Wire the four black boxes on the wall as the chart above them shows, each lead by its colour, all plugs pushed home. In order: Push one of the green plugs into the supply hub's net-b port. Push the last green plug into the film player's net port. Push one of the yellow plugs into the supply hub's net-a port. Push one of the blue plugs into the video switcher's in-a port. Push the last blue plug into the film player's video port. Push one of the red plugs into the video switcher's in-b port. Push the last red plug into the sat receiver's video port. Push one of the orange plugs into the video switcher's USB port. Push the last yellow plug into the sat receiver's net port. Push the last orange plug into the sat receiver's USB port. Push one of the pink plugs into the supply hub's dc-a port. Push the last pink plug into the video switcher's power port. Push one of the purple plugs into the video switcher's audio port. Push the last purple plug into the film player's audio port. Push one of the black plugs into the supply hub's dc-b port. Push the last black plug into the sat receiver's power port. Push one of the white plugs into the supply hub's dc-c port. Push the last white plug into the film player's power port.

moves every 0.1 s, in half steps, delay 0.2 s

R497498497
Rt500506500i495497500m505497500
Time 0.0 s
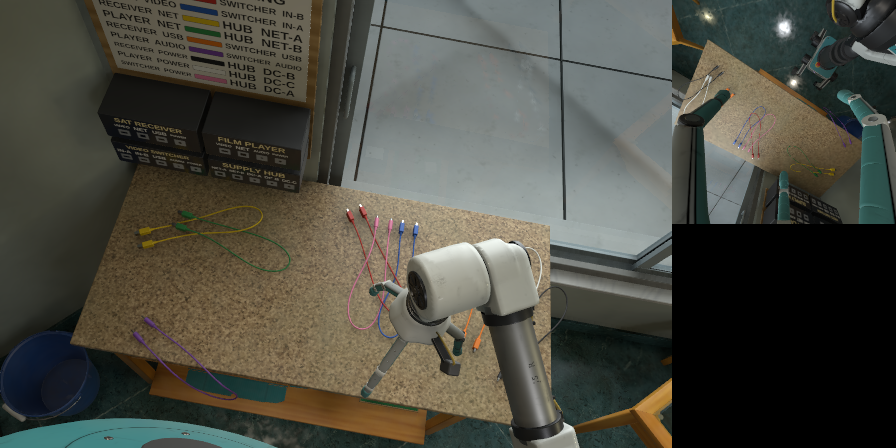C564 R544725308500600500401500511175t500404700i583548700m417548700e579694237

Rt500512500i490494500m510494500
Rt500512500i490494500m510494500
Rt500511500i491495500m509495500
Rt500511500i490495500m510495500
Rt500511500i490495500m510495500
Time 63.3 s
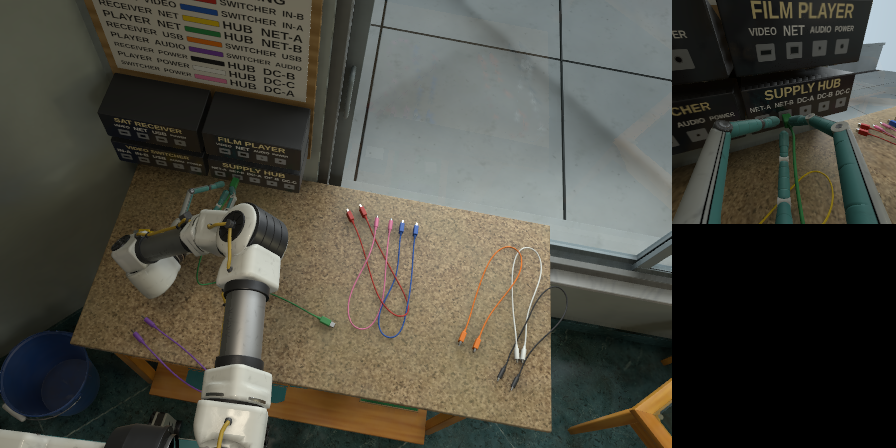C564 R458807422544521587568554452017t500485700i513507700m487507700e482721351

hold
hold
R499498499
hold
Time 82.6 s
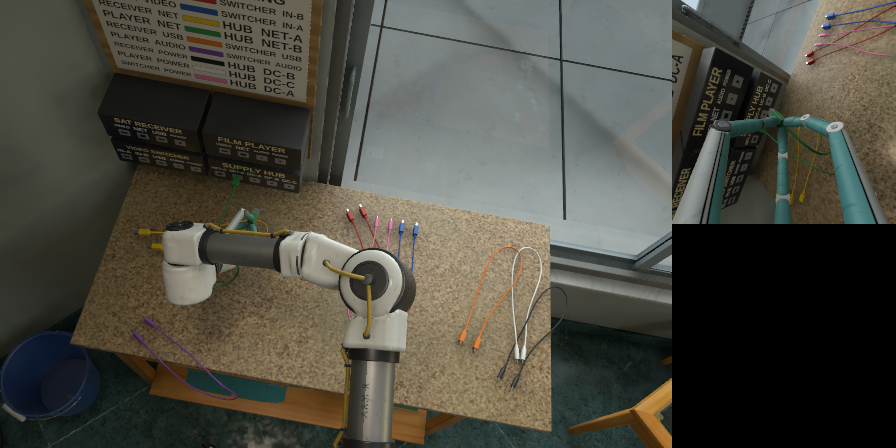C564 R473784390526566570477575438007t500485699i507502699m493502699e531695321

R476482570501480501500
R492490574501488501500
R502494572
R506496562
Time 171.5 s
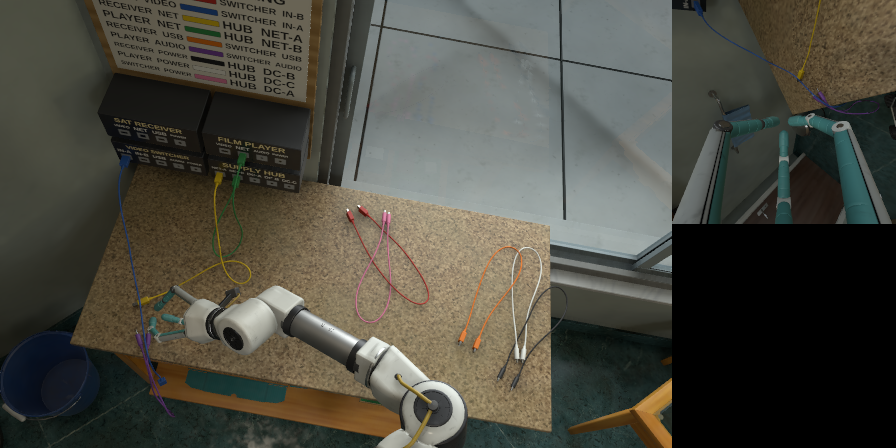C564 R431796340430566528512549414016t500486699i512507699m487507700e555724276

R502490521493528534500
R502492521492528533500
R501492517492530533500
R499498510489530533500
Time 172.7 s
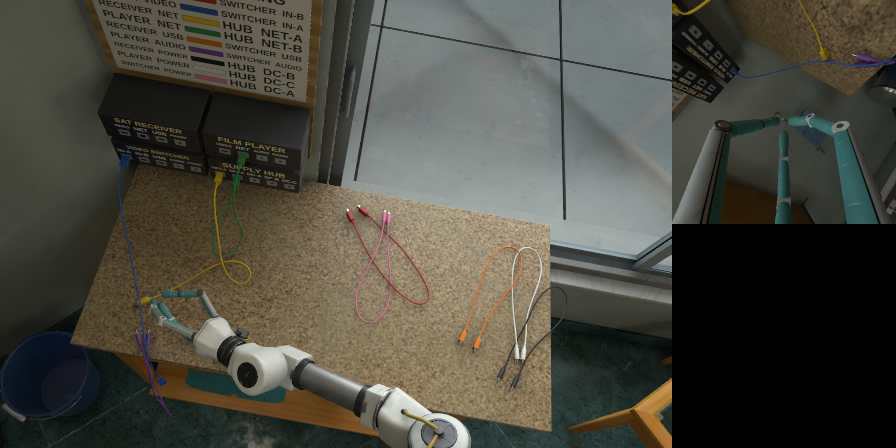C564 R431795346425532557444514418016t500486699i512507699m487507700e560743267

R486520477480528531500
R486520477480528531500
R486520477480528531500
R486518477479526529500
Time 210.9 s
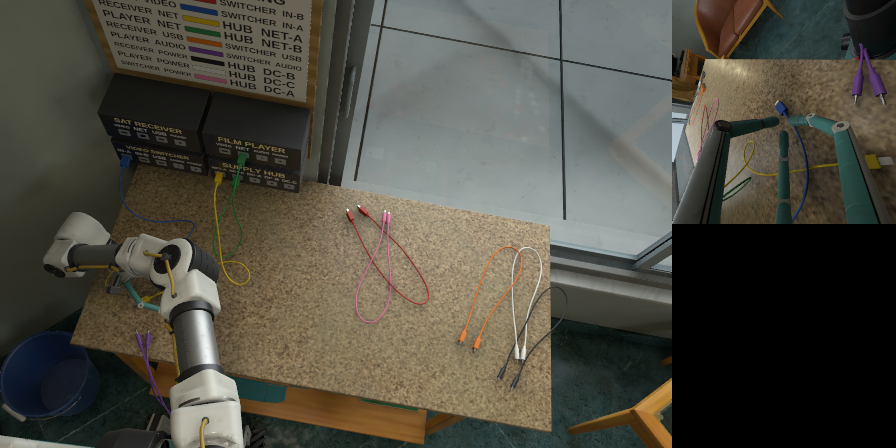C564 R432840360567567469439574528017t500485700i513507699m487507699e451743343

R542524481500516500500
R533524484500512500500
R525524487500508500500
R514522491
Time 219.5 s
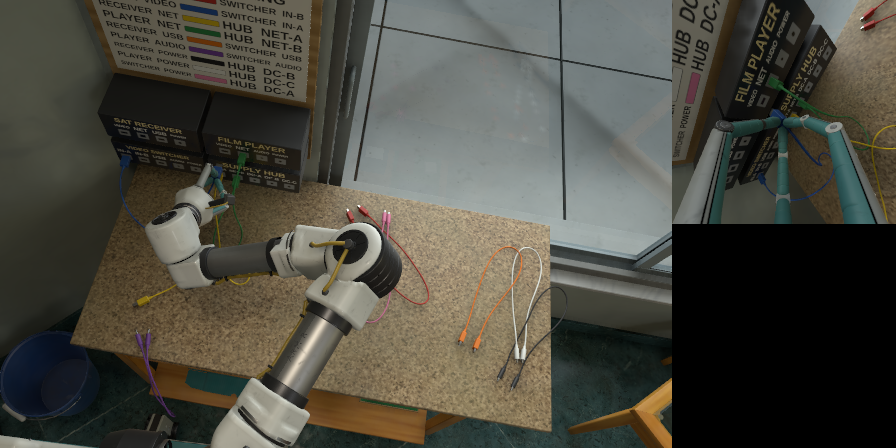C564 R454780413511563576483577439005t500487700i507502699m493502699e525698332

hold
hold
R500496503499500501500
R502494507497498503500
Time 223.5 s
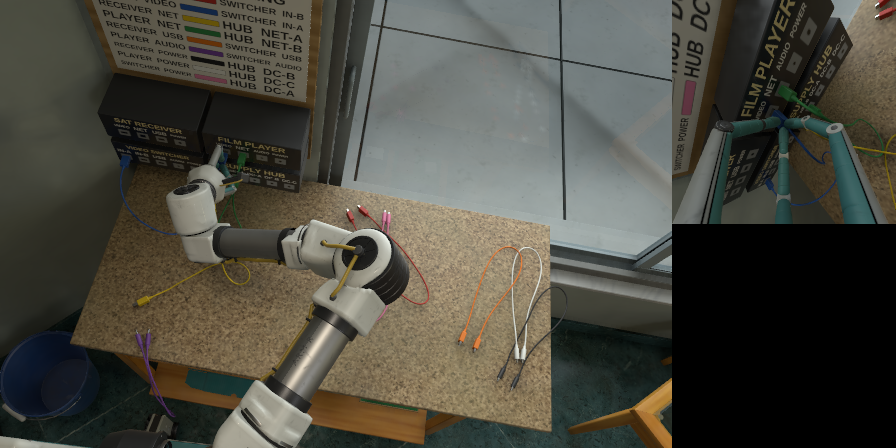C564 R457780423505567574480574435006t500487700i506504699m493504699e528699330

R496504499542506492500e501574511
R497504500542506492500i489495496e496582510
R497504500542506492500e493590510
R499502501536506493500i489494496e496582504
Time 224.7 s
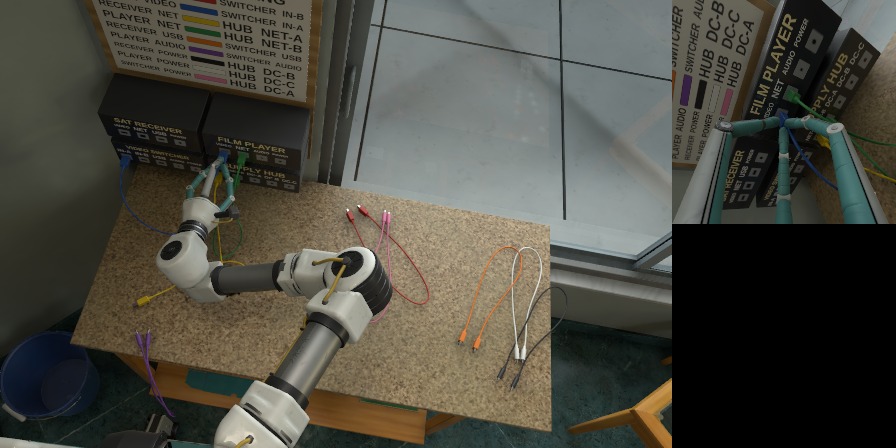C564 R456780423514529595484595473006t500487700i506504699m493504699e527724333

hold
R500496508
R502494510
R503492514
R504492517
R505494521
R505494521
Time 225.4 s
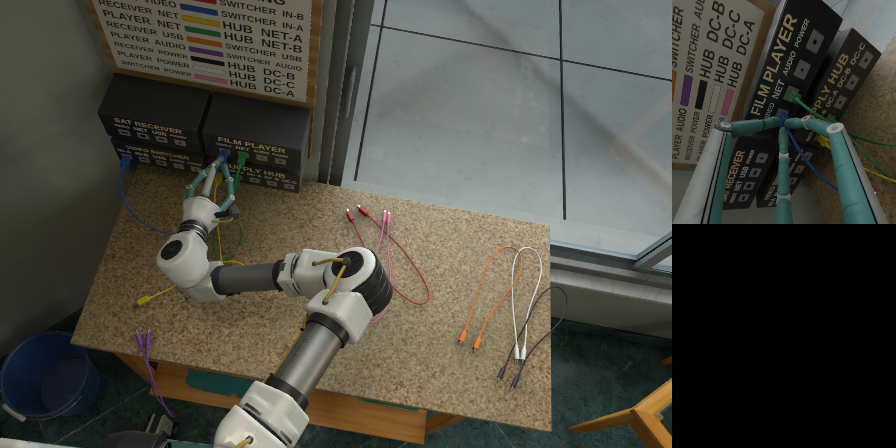C564 R457780424514529595484595473006t500487700i506504699m493504699e527724333

R505496521
R504496517
Rm510498497
hold
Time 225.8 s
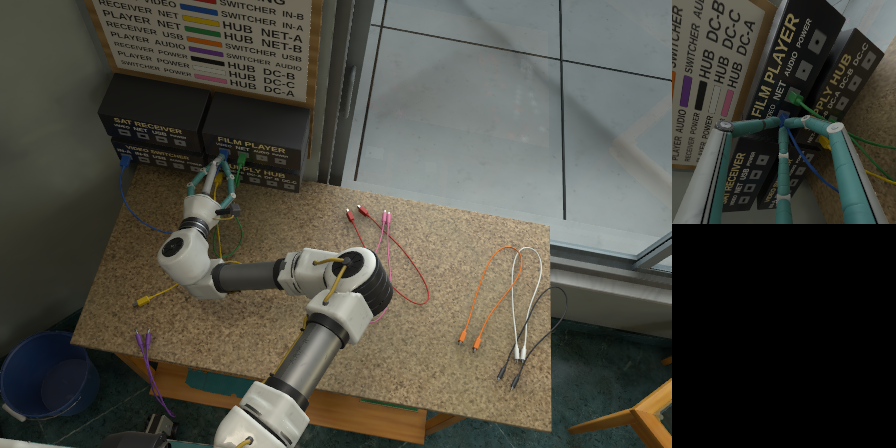C564 R457779425514529595484595473006t500487700i506503698m493503698e527724333

Rm511497497
hold
R502496515
Rt500501500i495499499m504500499
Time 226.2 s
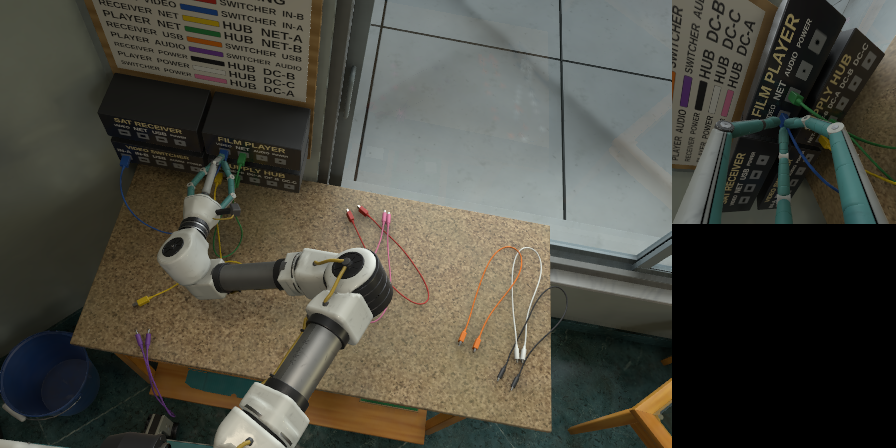C564 R457779425514529595484595473006t500487700i506503698m493504698e527724333

R503496514t500498500i508505501m493505501
R503496511i509506502m491505502
R500496506i510505502m490505502
R500496497i509504503m490503503
R496492483i501500500m490503504
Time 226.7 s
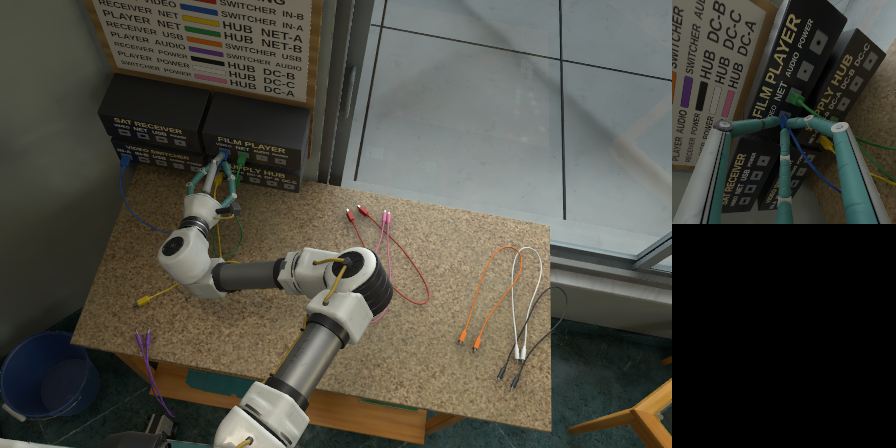C564 R457779425514529595484595473013t500485700i512508699m492507697e527724333

R493484466i498498500
R489472444i497498500m502499500
R487460426m505498499e514484491
R485452413e514482491
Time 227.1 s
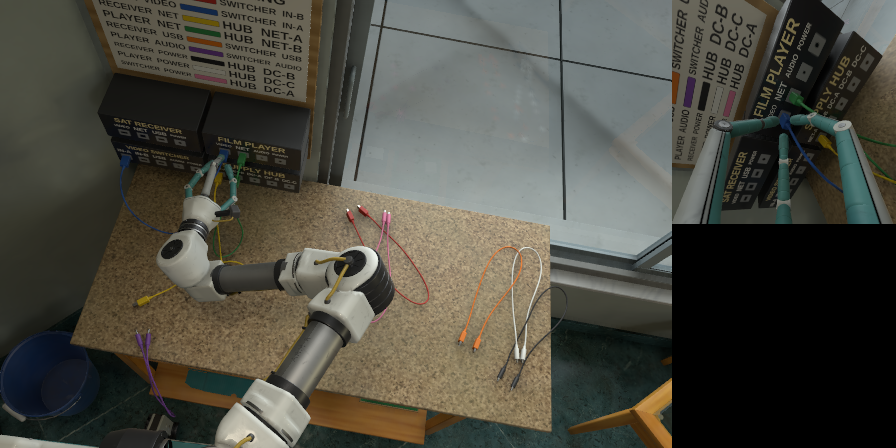C564 R457778422514529595484595473022t500485700i515508700m482510701e527724333

R484448404e514482491
R496456410499500499500e523488483
R515468424496496499500e540488468
R544492451494492497500e572502439
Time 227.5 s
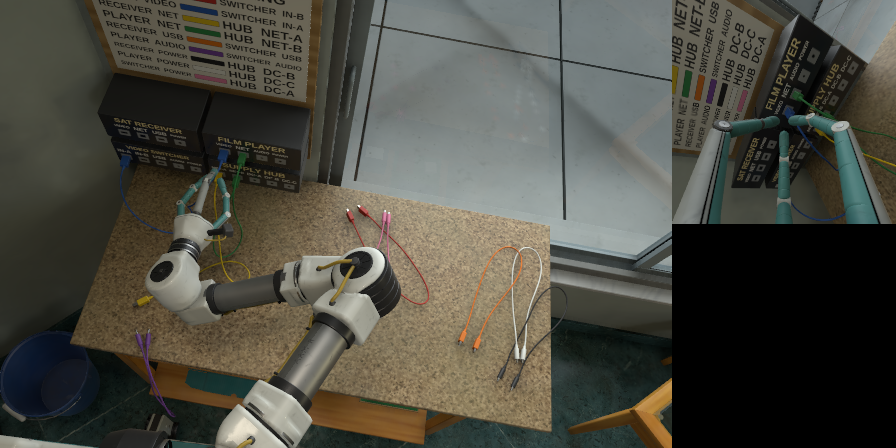C564 R455770407514529595484595473018t500485700i513507700m487508700e530721332

R571518478490486496500e600516405
R596540501486484495500e619532373
R610550513486480495500
R616552519484480494500
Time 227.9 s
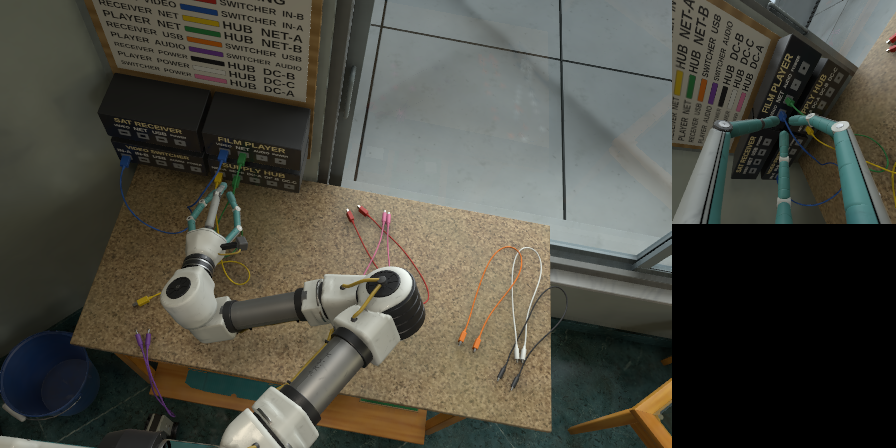C564 R463770400509533594487594468017t500485700i513507700m487508700e540721323

R614554520484478494500
R614554523484478494500e563502374
R614558523483478495500e550504386
R613560522484478496500
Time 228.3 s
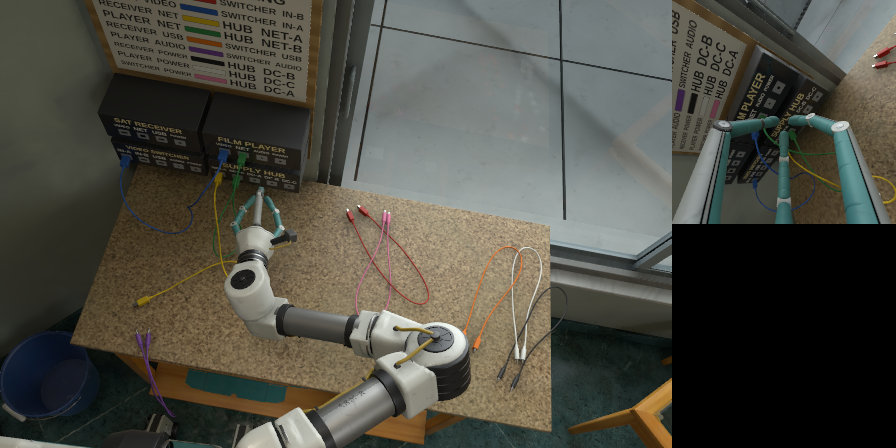C564 R483780404499542591495591458017t500485700i513507700m487508700e558723300

R609562520484480496500
R604570519486480495500
R601574519486480495500
R600578521486482495500
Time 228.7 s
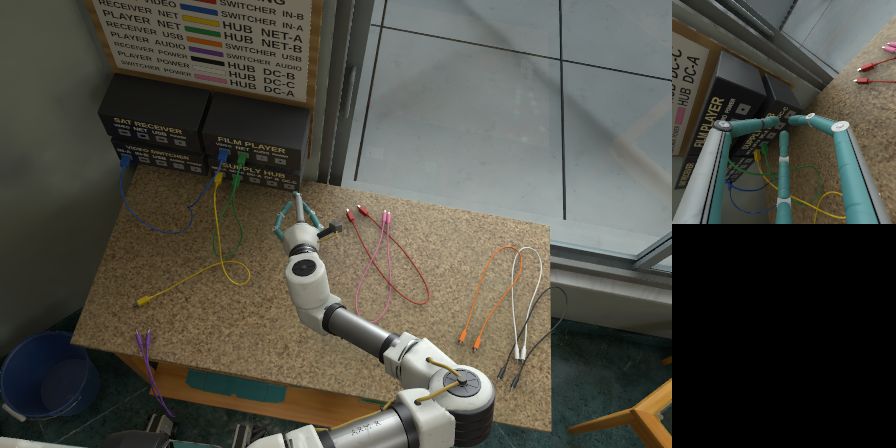C564 R503792408490551585504586449017t500485700i513507700m487508700e565723283

R599578519486482495500
R599580519486482495500
R599578519486482495500
R599578519486482495500
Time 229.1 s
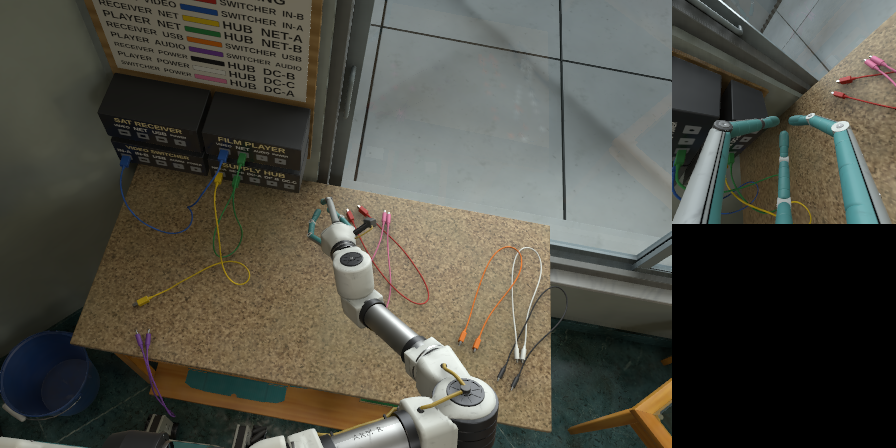C564 R520807411482558579513581443017t500485700i513507700m487508700e566724280

R596578520486482495500
R584576517487484496500
R569574514490488496500
R546564509493492496500
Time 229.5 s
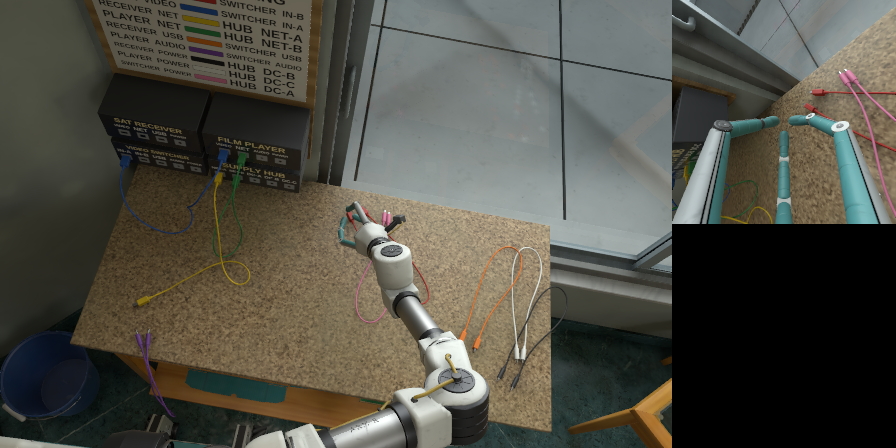C564 R538822415475566571522576438017t500485700i513507700m487508700e565728284

R524550503
R508532500
hold
hold
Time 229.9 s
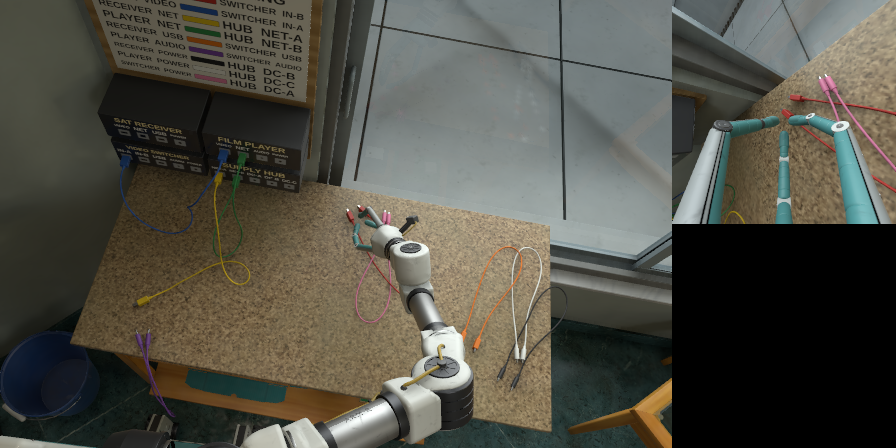C564 R546834417473569567526573436017t500485700i513507700m487508700e561734290

hold
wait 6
R497494500
hold
hold
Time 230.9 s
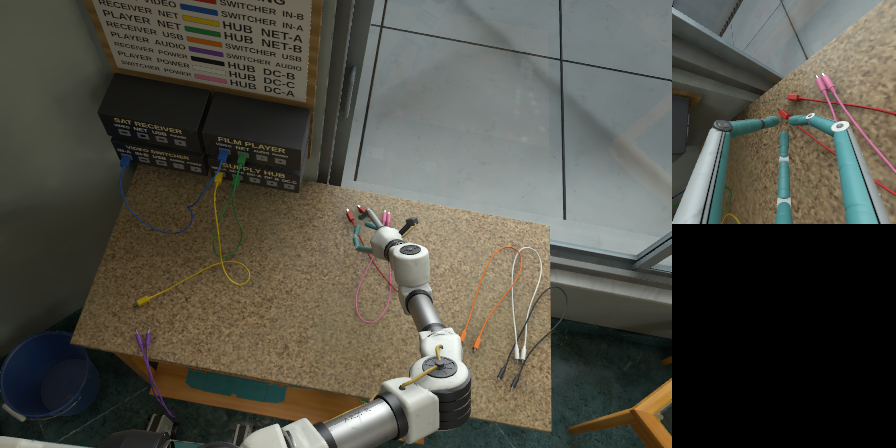C564 R546835417473569567526573436017t500485700i513507700m487508700e561736291

R497496497
hold
Rt500496500
Rt500493500
hold
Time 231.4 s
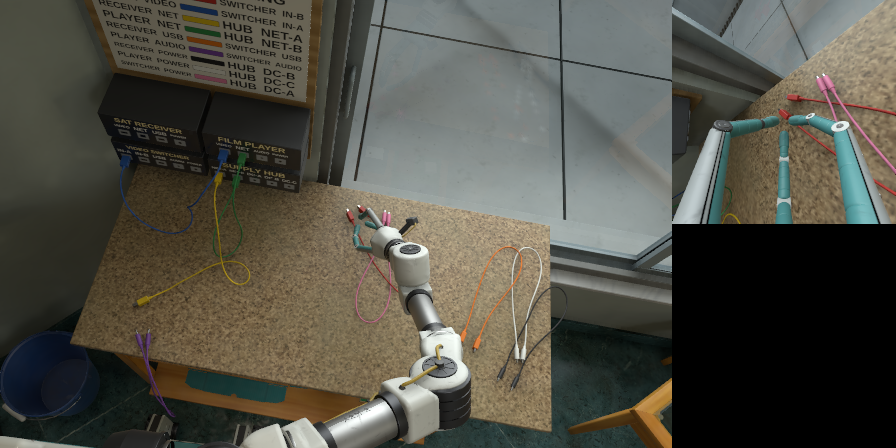C564 R546835417473569567526573436017t500485700i513507700m487508700e561736291

hold
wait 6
R494502503
R492510509
R485520519500498500500
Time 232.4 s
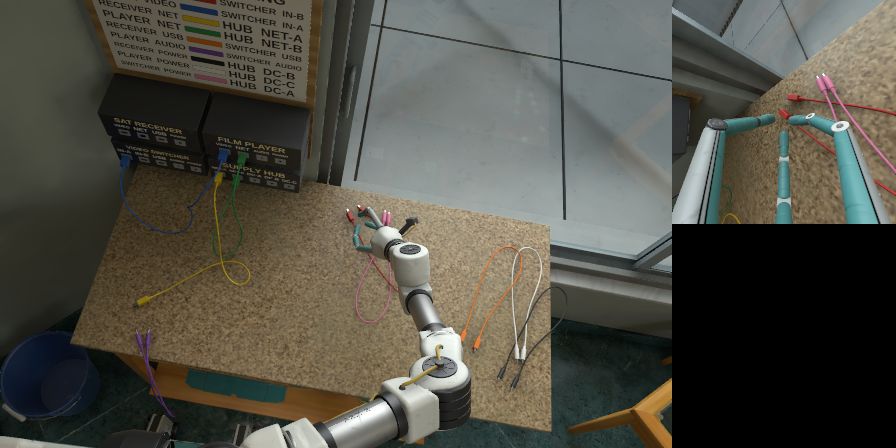C564 R546835417473569567526573436022t500478700i513507700m487508700e561736291

R483528525499498499500
R479534526
R480534528
R483532522500500500500
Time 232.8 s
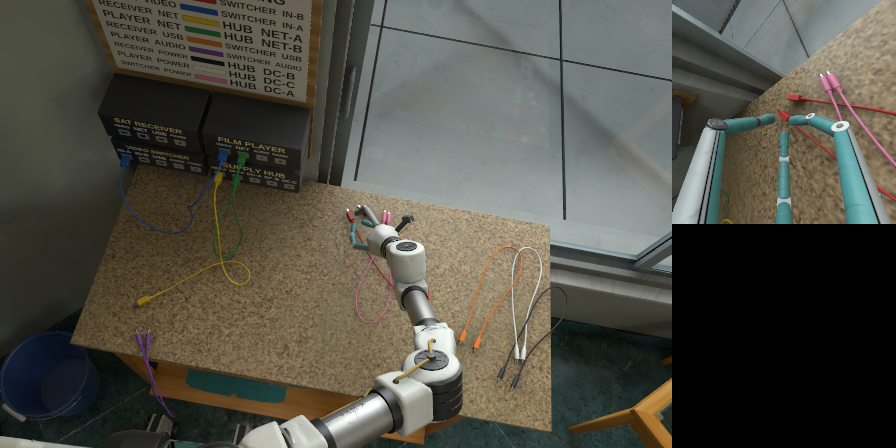C564 R544840420472569567527572436022t500478700i513507700m487508700e558739294

R488528516
R492524509
R495520506500500500500
R496516502
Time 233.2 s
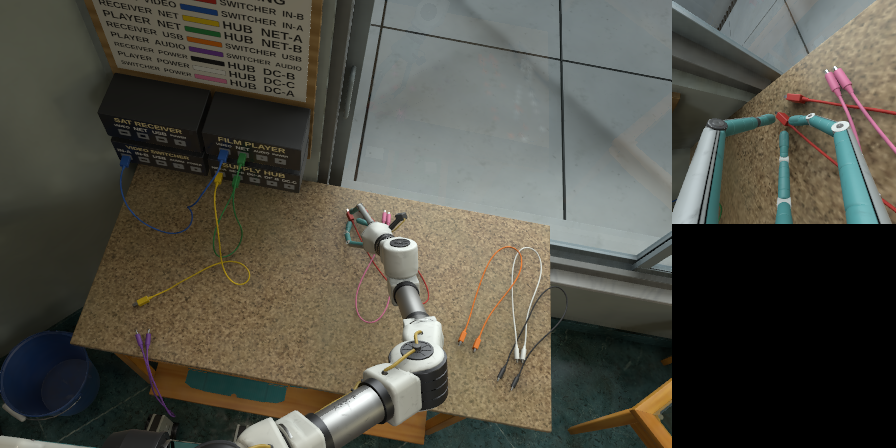C564 R541846424472569566527572436022t500478700i513507700m487508700e554745299

R496510502
hold
hold
hold
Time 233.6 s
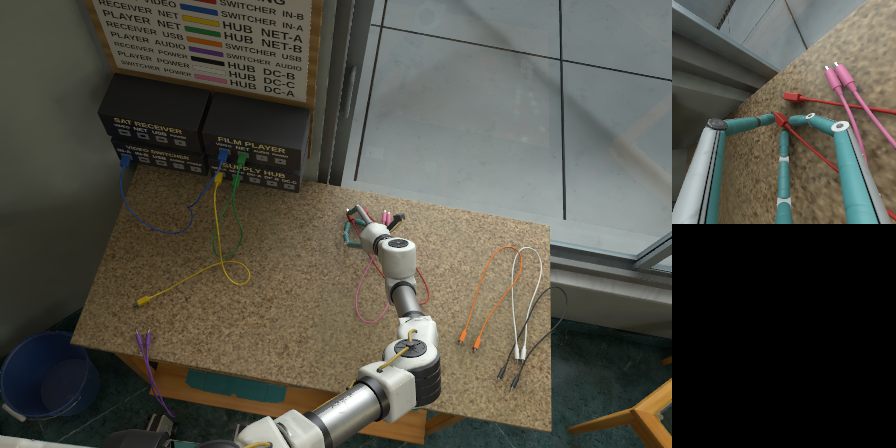C564 R541849425472569566527572436022t500478700i513507700m487508700e552748301

Ri492496500m508495500
hold
hold
R499496499i495497499m505498499
Ri492496497m508497497
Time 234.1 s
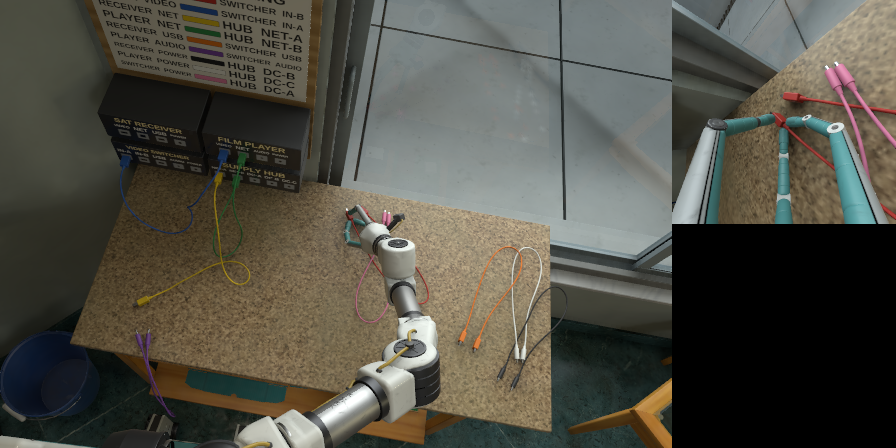C564 R541849425472569566527572436015t500478700i509505701m491504701e552748301

Ri489496496m510497496
Ri487497495m512497495
Ri485498494m514498494
Ri484499493m515499494
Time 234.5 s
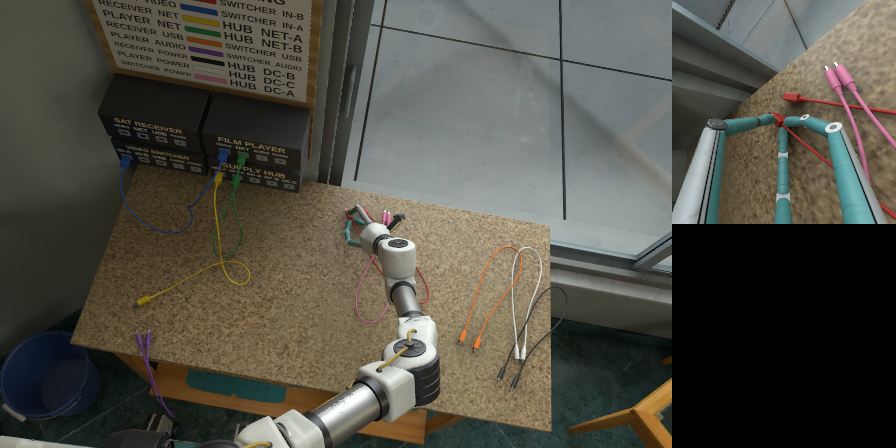C564 R541849425472570566527572436013t500478700i508502700m492503700e552748301

hold
hold
hold
Ri497501501m504501500
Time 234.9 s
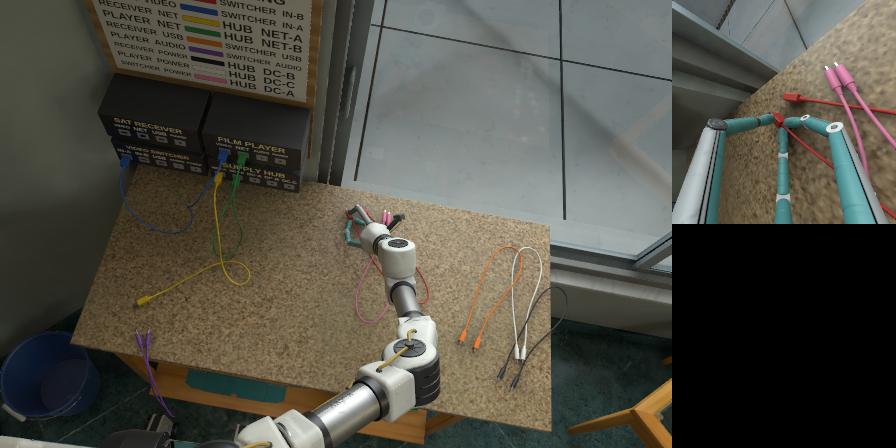C564 R541849425472570566527572436012t500478700i507502699m492503699e552748301

Ri496502502m506501501
Ri494503501m508501500
Ri490501499m510499499
Ri487499496m511497496
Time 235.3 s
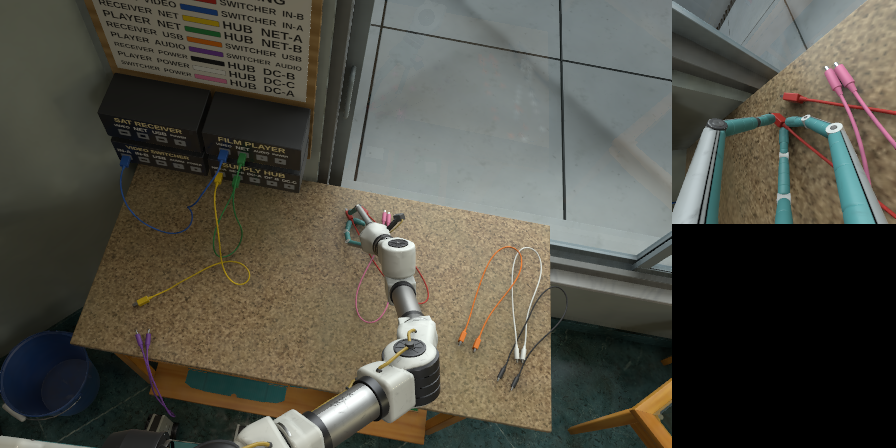C564 R541849425472569566527572436014t500478700i509504702m492505701e552748301

Ri485497493m512496494
hold
hold
Ri498498499m503500499
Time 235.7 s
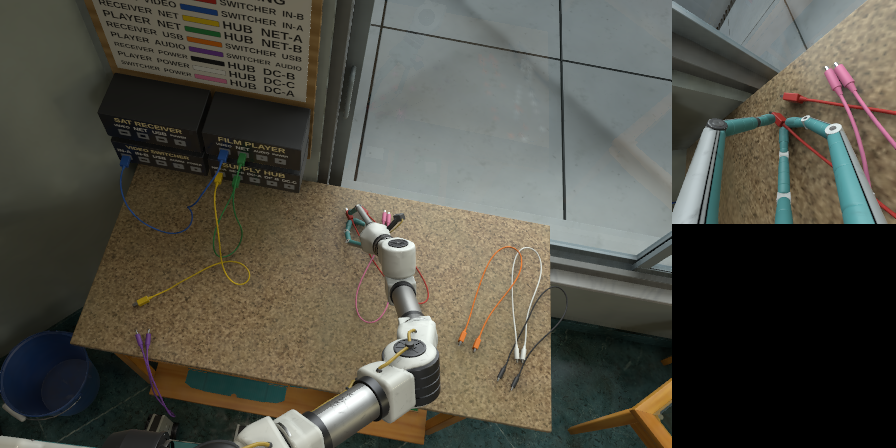C564 R541849425472570566527572436013t500478700i507504701m492504701e552748301

Ri496497498m505500498
Ri494497497m507500497
Ri491498497m509499497
Ri489499496m511499496
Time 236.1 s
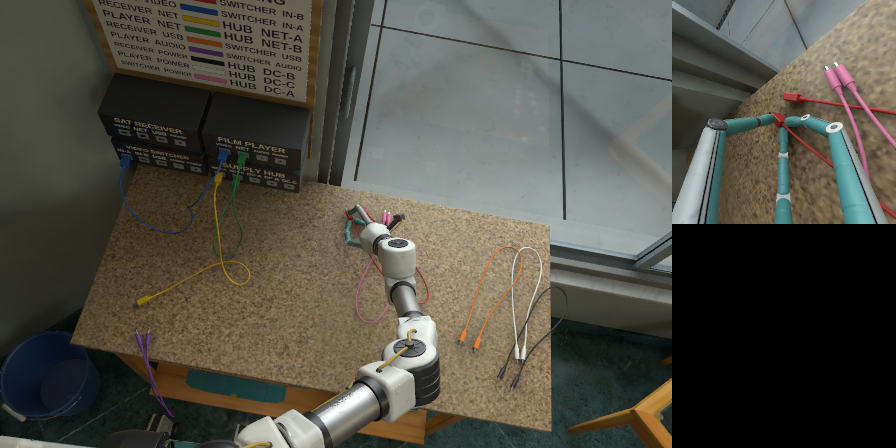C564 R541849425472570566527572436013t500478700i508503700m492504700e552748301

Ri487499496m513499496
R497492497
R498488496
R501474493
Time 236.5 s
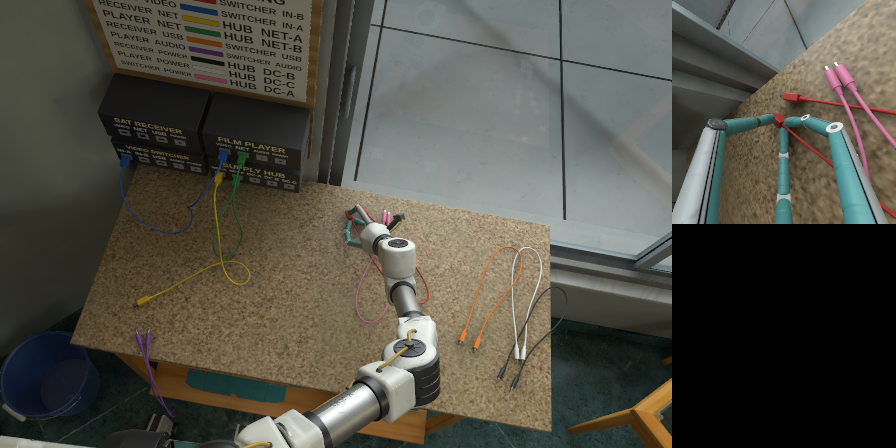C564 R541849425472570566527572436013t500478700i508503700m493504700e552748301

R501462490
R502450489
R502448486
R504452487
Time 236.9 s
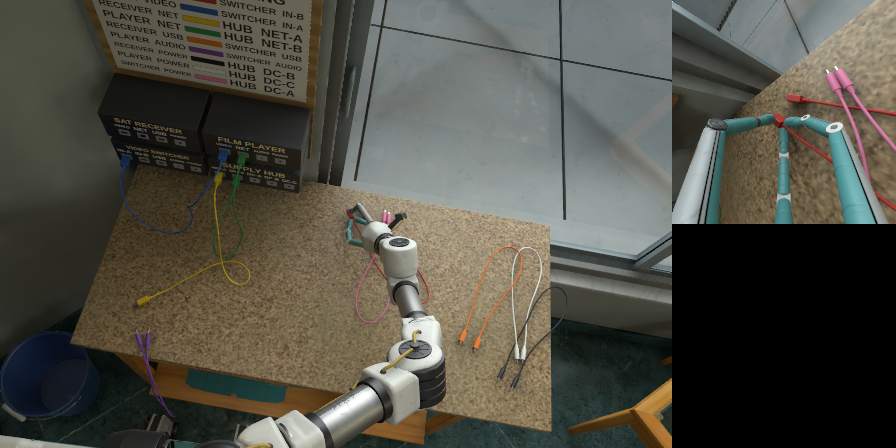C564 R541845425472569566527572436013t500478700i508503700m493504700e553746300

R499462489
R498476493
hold
R497494497
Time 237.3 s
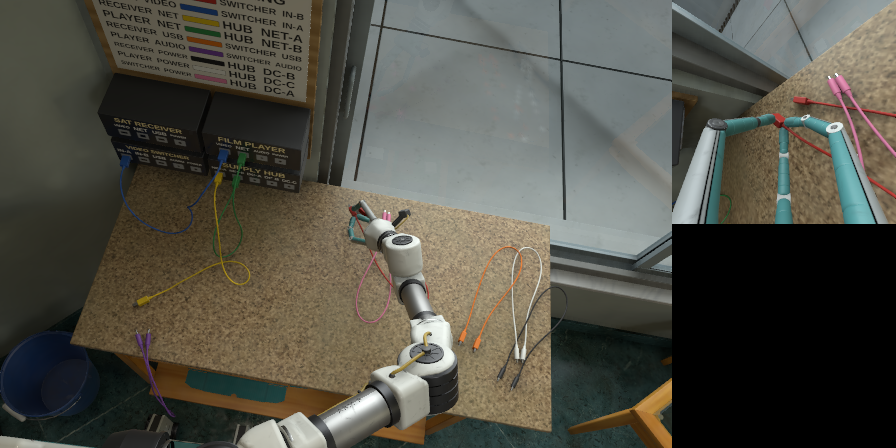C564 R542838423472569566527572436013t500478700i508503700m493504700e557739297

hold
hold
hold
hold
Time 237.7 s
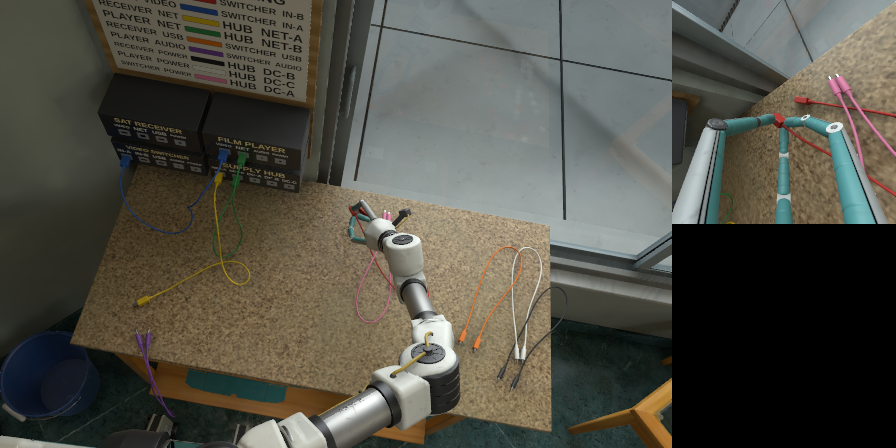C564 R542837423472570566527572436013t500478700i508503700m493504700e557738297

hold
hold
R496478502501500501500
R493456505504500504500
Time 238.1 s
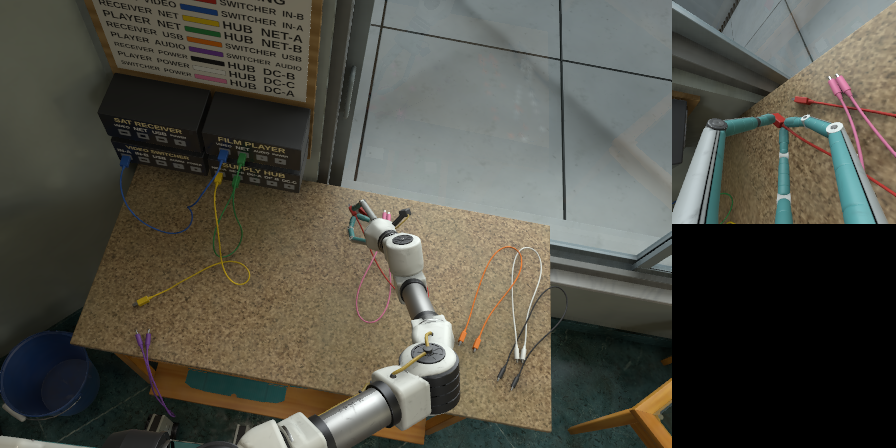C564 R542837423472570566527572436013t500478700i508503700m493504700e557738297

R492426509509500505500
R491404510512500508500
R487386515515498511500e516468477
R487378515515498513500e516468477
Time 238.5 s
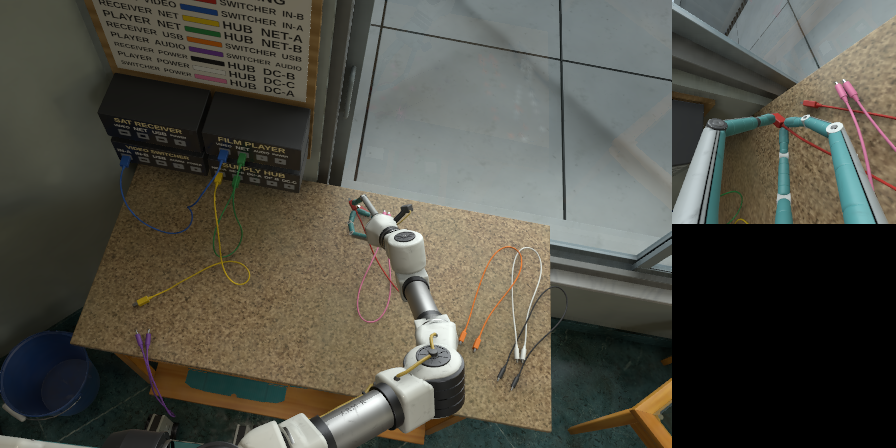C564 R541829424471567568525575438013t500478700i508503700m493504700e559736295

R487374518516498515500e513468477
R487374518518500513500
R487374515518500513500
R488374510516500512500
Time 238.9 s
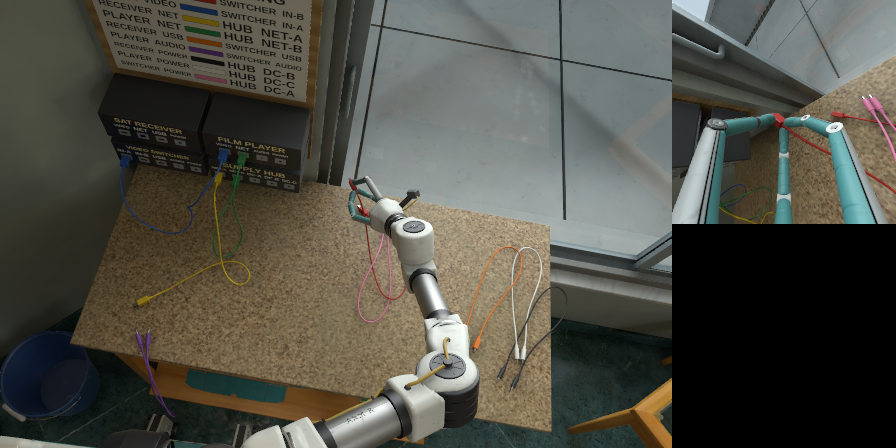C564 R539808427465558574519582445013t500478700i508503700m493504700e562729291

R493372502517500510500
R495372493519500509500
R499372483519502509500
R500372479519502509500
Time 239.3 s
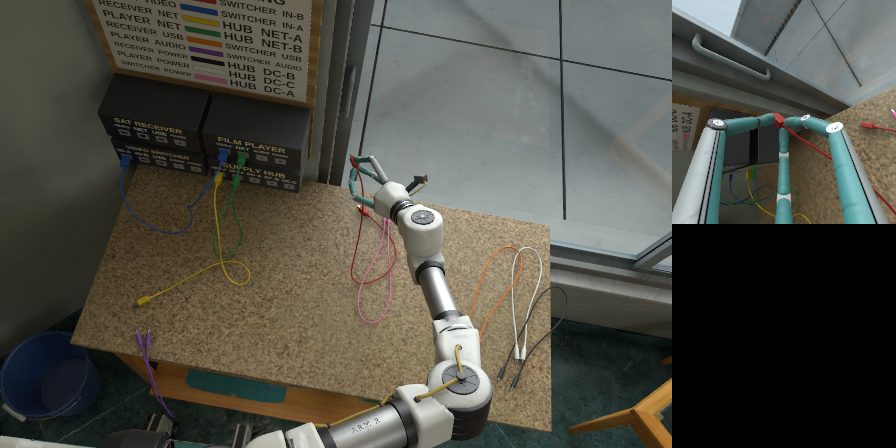C564 R537785430462547579513588454013t500478700i508503700m493504700e564724286

R502374474519502506500
R502374474519502506500
R503374473519502506500e510482450
R503374473520502508500e509482454
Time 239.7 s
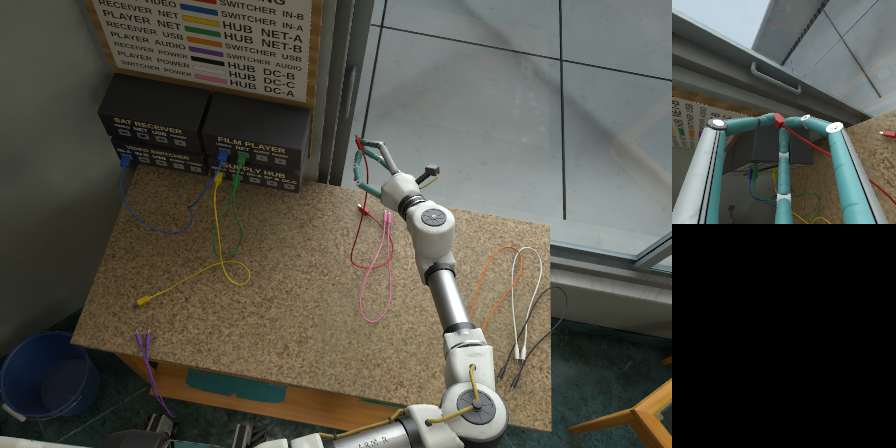C564 R538763427461536585508593464013t500478700i508503700m493504700e567721277

R503378473519502506500e504488457
R502382474519502506500e505494462
R502384474517504505500
R502388474517504505500
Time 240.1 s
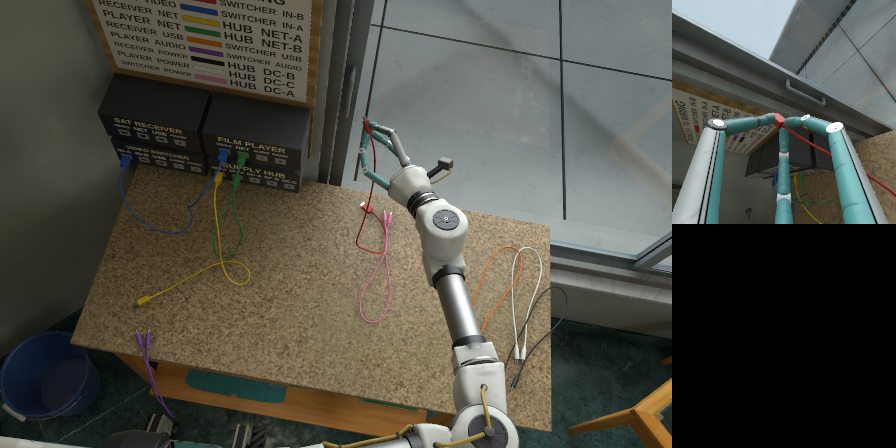C564 R539741422461525589503597475013t500478700i508503700m493504700e569718268

R502390474517504505500
R502394474517504505500
R502394474519504503500
R502394474517506502500
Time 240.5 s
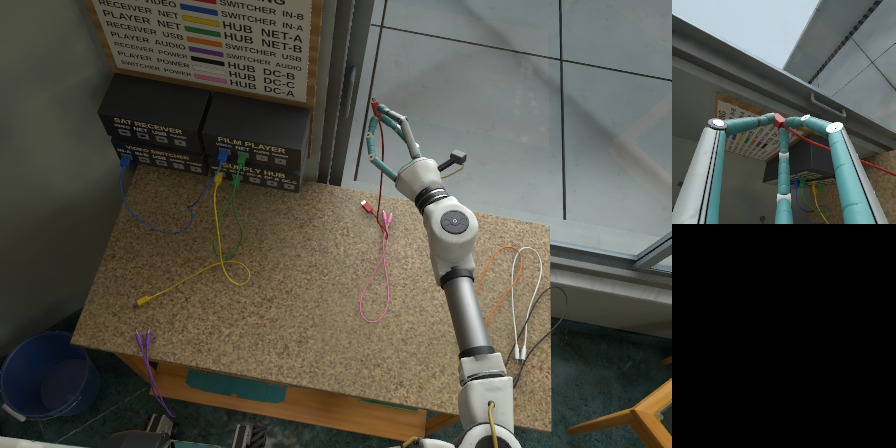C564 R540721419463514592500599485013t500478700i508503700m493504700e570717262

R502394474517506502500
R500392476517504505500
R502398477517504505500
R502402477516504504500
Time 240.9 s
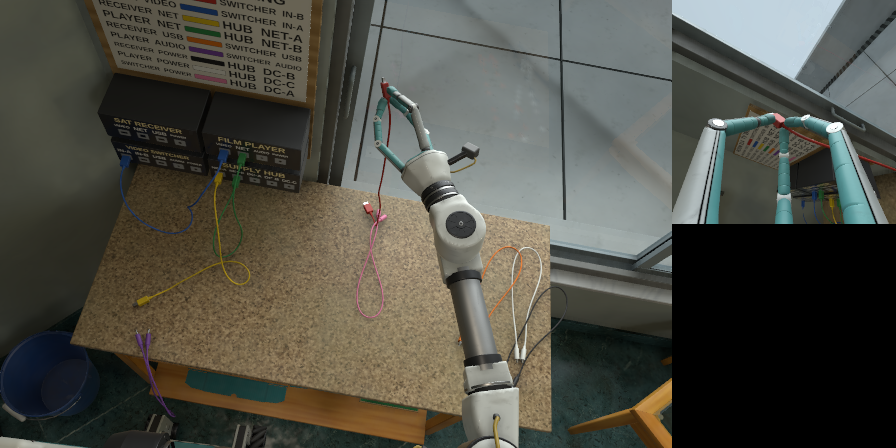C564 R542702415466504594498600495013t500478700i508503700m493504700e570716258

R499418480513504501500
R498438485510504501500
R497462492
R497478494
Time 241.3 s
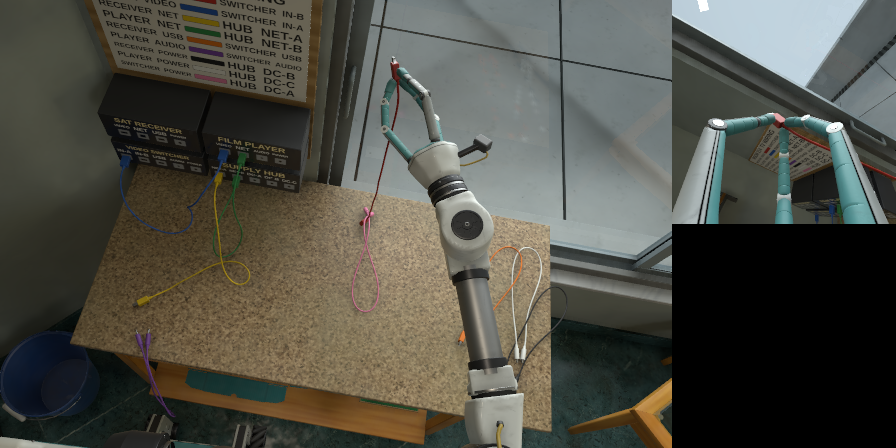C564 R543687412468495595496600504013t500478700i508503700m493504700e570715256

hold
hold
hold
hold
